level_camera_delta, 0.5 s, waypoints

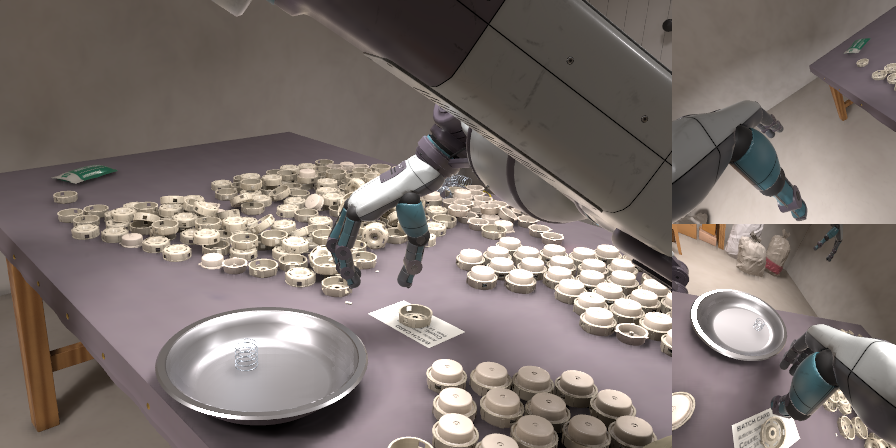R 69 382 857, 1 100 1, -100 1 6, 50, tips 21 23 153, 30 94 154, 5 93 155. L -714 230 846, 0 100 0, 63 0 -78, 119, tips 21 14 152, 30 -130 154, 6 -130 154. Camera 1176, 1 34 94, 100 -2 0

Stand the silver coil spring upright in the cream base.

R355499418500477501497t500501500i500498500m500499500 L500500500
